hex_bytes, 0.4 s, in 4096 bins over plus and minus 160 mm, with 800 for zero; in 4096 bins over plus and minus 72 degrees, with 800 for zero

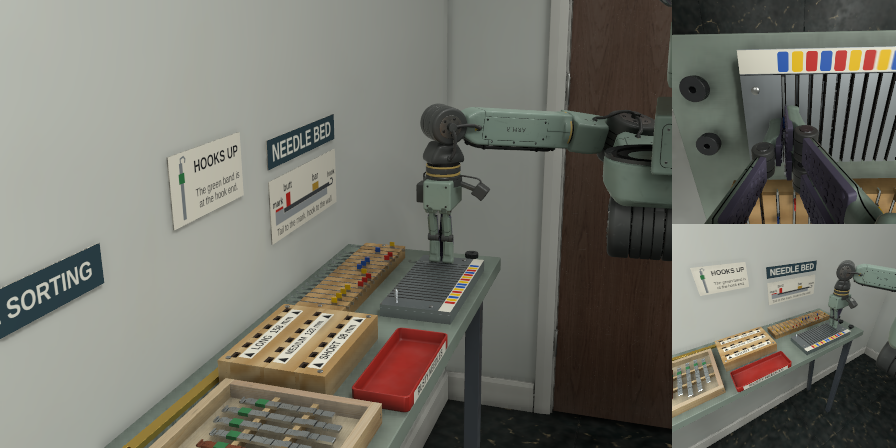R 186 481 1437, 0 100 0, -39 0 -92, 1. Base. Camera 523, -1 28 96, 100 3 0

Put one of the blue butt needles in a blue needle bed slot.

8067FC801800800800E92800800800
